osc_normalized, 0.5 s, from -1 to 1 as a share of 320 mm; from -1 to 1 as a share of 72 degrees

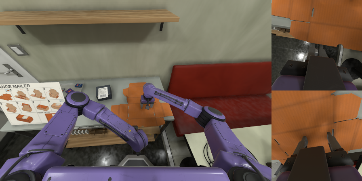R 510 -85 15, 0 0 -100, 6 -100 0, 70. L 326 21 -1, 48 16 -86, 6 -99 -14, 14. Base. Camera 125 0 661, 65 0 -76, 0 -100 0

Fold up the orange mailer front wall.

[0.000, 0.000, 0.000, 0.000, 0.000, 0.000, -0.49, 0.015, 0.001, 0.019, -0.012, -0.001, 0.001, 0.70, 0.000, 0.000, 0.000]
